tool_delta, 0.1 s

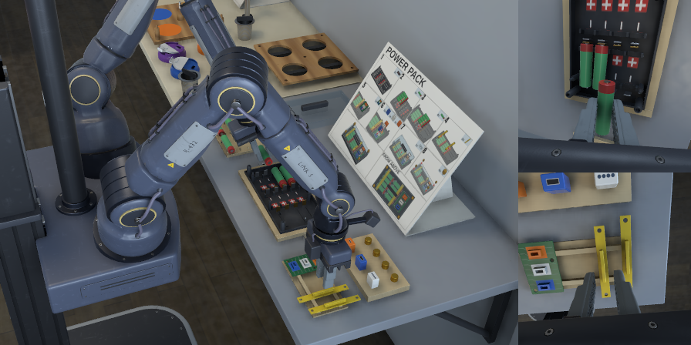R 154 1102 1033, 0 100 0, 35 0 -94, 22. L 31 1095 1441, 28 95 11, -89 30 -34, 17. Base. Camera 1169, 1 63 78, 100 -2 0

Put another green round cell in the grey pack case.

R500500500 L532503519509500500483 B500500500
